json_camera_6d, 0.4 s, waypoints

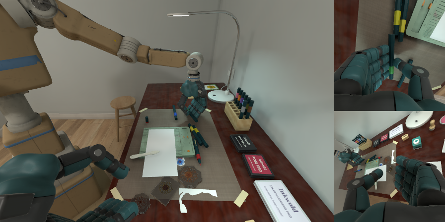R -101 154 289, 74 26 63, 3 91 -41, 36, tips 0 -33 180, 43 29 183, 14 29 183, -14 29 183, -43 29 183. L 133 -1 816, 2 86 51, -95 17 -25, 9, tips 0 24 179, 43 -11 183, 14 -11 183, -14 -11 183, -43 -11 183. Camera 485, -2 -85 -52
{"right": {"position": [-0.101, 0.154, 0.289], "rotation": [0.677, -0.318, -0.664, 0.030, 0.913, -0.407], "gripper": 0.036, "thumb": [0.000, -0.033, 0.180], "index": [0.043, 0.029, 0.183], "middle": [0.014, 0.029, 0.183], "ring": [-0.014, 0.029, 0.183], "little": [-0.043, 0.029, 0.183]}, "left": {"position": [0.133, -0.001, 0.816], "rotation": [0.303, 0.485, -0.820, -0.953, 0.173, -0.250], "gripper": 0.009, "thumb": [0.000, 0.024, 0.179], "index": [0.043, -0.011, 0.183], "middle": [0.014, -0.011, 0.183], "ring": [-0.014, -0.011, 0.183], "little": [-0.043, -0.011, 0.183]}}

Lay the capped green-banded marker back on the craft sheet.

{"right": {"position": [-0.101, 0.154, 0.289], "rotation": [0.677, -0.318, -0.664, 0.031, 0.913, -0.406], "gripper": 0.036, "thumb": [0.000, -0.032, 0.180], "index": [0.043, 0.029, 0.183], "middle": [0.014, 0.029, 0.183], "ring": [-0.014, 0.029, 0.183], "little": [-0.043, 0.029, 0.183]}, "left": {"position": [0.134, 0.022, 0.836], "rotation": [0.296, 0.497, -0.815, -0.955, 0.178, -0.238], "gripper": 0.000, "thumb": [0.000, 0.005, 0.171], "index": [0.043, -0.003, 0.180], "middle": [0.014, -0.003, 0.180], "ring": [-0.014, -0.001, 0.179], "little": [-0.043, -0.001, 0.178]}}
